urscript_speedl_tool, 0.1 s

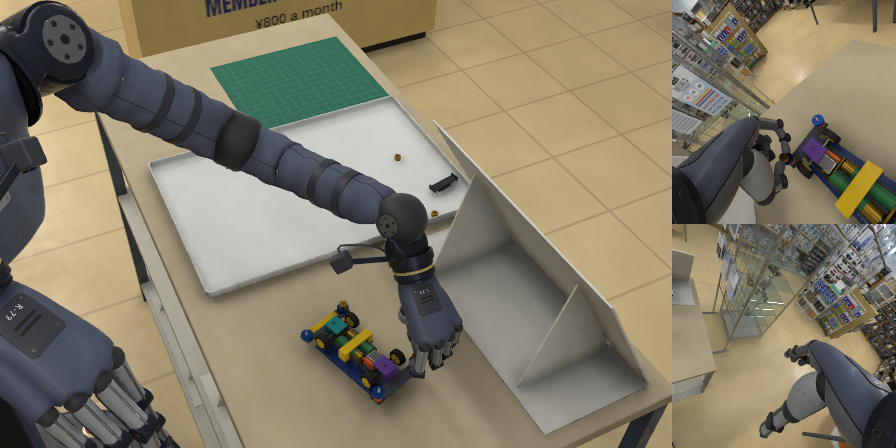R -190 542 341, 0 100 0, 90 0 -43, 96, tips 15 -12 123, 21 106 124, 4 106 125, -13 107 122, -28 104 102. L 121 965 696, 0 100 0, -40 0 91, 0, tips 9 -36 106, 26 -55 107, 6 -44 73, -10 -42 64, -22 -40 59. Base. Camera 1010, 0 70 71, 100 0 0

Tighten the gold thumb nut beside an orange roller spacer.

speedl(in_tool([0.000, 0.000, 0.000, 0.00, 0.00, 0.00]), a=5) # right
rq_move(0) # right
set_thumb([0.000, 0.000, 0.000]) # right
set_index([0.000, 0.000, 0.000]) # right
set_middle([0.000, 0.000, 0.000]) # right
set_ring([0.000, 0.000, 0.000]) # right
set_little([0.000, 0.000, 0.000]) # right
speedl(in_tool([0.000, 0.000, 0.000, 0.00, 0.00, 0.00]), a=5) # left
rq_move(248) # left
set_thumb([0.020, 0.013, 0.000]) # left
set_index([-0.003, -0.020, -0.001]) # left
set_middle([0.000, 0.000, 0.000]) # left
set_ring([0.000, 0.000, 0.000]) # left
set_little([0.000, 0.000, 0.000]) # left
set_base([0.000, 0.000, 0.00])
